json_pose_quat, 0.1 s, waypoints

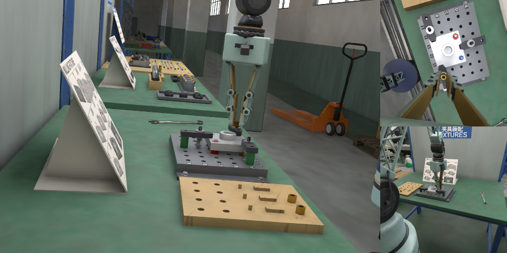R 650 30 104, 0 0 -100, 91 -41 0, 16. Camera 944 1317 351, -12 -97 -22, -99 10 10
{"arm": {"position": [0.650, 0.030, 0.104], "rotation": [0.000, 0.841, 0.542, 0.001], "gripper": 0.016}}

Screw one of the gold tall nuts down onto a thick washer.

{"arm": {"position": [0.650, 0.030, 0.105], "rotation": [0.000, 0.922, 0.387, 0.001], "gripper": 0.013}}
